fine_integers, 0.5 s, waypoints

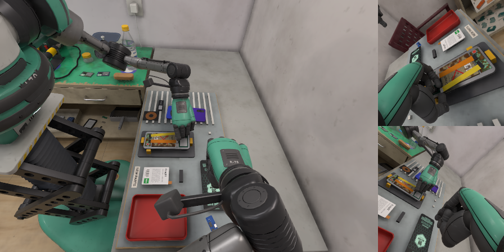R 534 -145 181, -1 26 -97, 1 97 26, 0, tips 21 44 81, 18 47 124, 6 44 74, -10 40 66, -22 38 60. L 457 59 35, 0 -3 -100, -14 99 -3, 5, tips 17 -32 106, 18 -60 107, 7 -44 75, -10 -40 66, -22 -39 60. Base. Camera 457 -335 538, 6 65 -75, 100 -2 6
53390,-14459,18072,-69,-31084,-4046,0,2079,4423,8056,1761,4740,12443,608,4381,7423,-981,3998,6609,-2230,3838,5953,45667,5900,3541,2252,-31329,502,471,1734,-3231,10650,1818,-6042,10673,657,-4362,7458,-973,-4010,6642,-2163,-3874,5967,0,0,0

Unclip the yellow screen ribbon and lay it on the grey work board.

53367,-14455,18098,-69,-31081,-4045,0,2079,4434,8062,1707,4563,12409,624,4367,7382,-1020,3979,6638,-2229,3839,5945,45672,5999,3423,2353,-31368,414,0,1735,-3577,10653,1819,-5551,10845,568,-4353,7409,-969,-4024,6594,-2077,-3891,5824,-21,-75,-4
